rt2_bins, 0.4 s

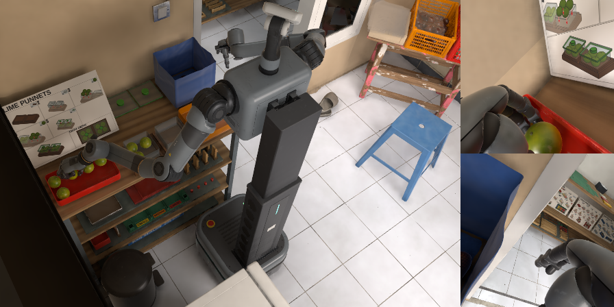R 574 -206 138, -8 3 -100, 96 -28 -9, 96, tips 17 -13 122, 29 104 124, 6 107 125, -13 40 67. L 410 678 36, 6 12 -99, -35 -93 -13, 39, tips 16 -19 123, 26 -76 125, 6 -72 124, -14 -42 57. Base. Camera -754 814 1726, 43 -37 -82, -57 -82 7

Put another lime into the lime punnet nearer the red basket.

0 128 128 128 128 128 128 0 128 128 128 128 128 128 128 128 128 128 128 128 122 107 175 120 133 116 191 128 128 128 128 128 128 128 128 128 128 128 128 128 128 128
